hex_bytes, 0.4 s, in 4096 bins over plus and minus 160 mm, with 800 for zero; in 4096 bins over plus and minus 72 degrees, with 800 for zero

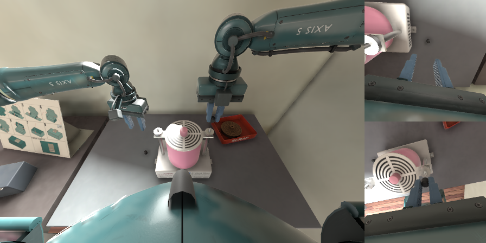R 95 260 270, 1 100 -1, 100 -1 -1, 15. L -171 341 308, 0 100 0, -98 0 20, 37. Base. Head 0 46. Camera 556, 0 72 70, 100 0 0

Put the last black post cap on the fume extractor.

800800800800800800FFF7DD89ECAA8007FA6F2A9D800800800800800
